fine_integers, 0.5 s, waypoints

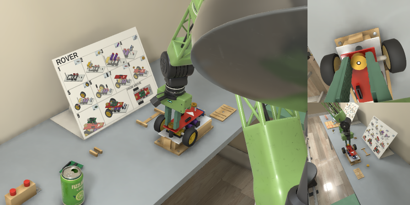R 813 -2 885, 0 0 -100, 85 53 0, 24. Base. Camera -384 533 1794, 79 -31 -53, -34 -94 4
81253,-162,88510,-15273,-27418,-62,2414,0,0,0

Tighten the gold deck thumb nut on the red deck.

81248,-157,88417,-24725,-19353,-89,31,-4,1,0
